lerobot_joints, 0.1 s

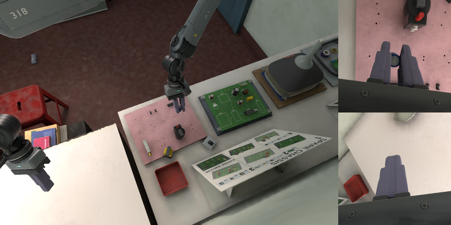R joints -11 66 -37 136 -6 -65 -63, 358 -274 273, 59 -6 -80, -56 -75 -36, 0. L joints 38 62 -111 111 12 -42 -103, 299 259 98, 45 -12 -89, -26 -96 0, 16. Torso joints 613. Base. Camera 644 -26 970, -37 24 -90, 56 83 0
{"right_j1.pos": -11.0, "right_j2.pos": 66.1, "right_j3.pos": -36.5, "right_j4.pos": 136.0, "right_j5.pos": -5.6, "right_j6.pos": -64.8, "right_j7.pos": -62.7, "right_grip.pos": 0, "left_j1.pos": 38.0, "left_j2.pos": 61.6, "left_j3.pos": -111.4, "left_j4.pos": 111.4, "left_j5.pos": 12.1, "left_j6.pos": -41.6, "left_j7.pos": -102.7, "left_grip.pos": 17, "t1.pos": 612.8, "forward.pos": 0.0, "left.pos": 0.0, "turn_left.pos": 0.0}

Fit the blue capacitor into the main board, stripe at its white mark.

{"right_j1.pos": -11.0, "right_j2.pos": 66.1, "right_j3.pos": -36.5, "right_j4.pos": 136.0, "right_j5.pos": -5.6, "right_j6.pos": -64.9, "right_j7.pos": -62.7, "right_grip.pos": 0, "left_j1.pos": 36.4, "left_j2.pos": 63.0, "left_j3.pos": -108.2, "left_j4.pos": 111.3, "left_j5.pos": 11.1, "left_j6.pos": -46.3, "left_j7.pos": -92.4, "left_grip.pos": 0, "t1.pos": 612.7, "forward.pos": 0.0, "left.pos": -0.2, "turn_left.pos": 0.0}
